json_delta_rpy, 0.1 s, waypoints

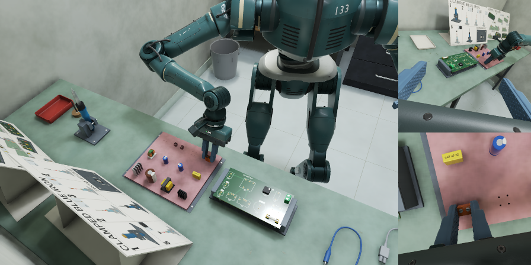R 417 -279 811, 28 -12 -95, -34 -94 1, 19. L 423 218 1039, 37 -90 -24, -91 -40 10, 110. Base. Camera 970 -136 1562, -64 -19 -74, -20 98 -8

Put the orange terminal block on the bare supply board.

{"right": {"position": {"x": 0.0, "y": 0.0, "z": 10.0}, "grip": 0.00}, "left": {"position": {"x": 0.1, "y": 0.0, "z": 0.0}}, "base": {"forward": -0.4, "left": 0.0, "turn_left": 0.0}}
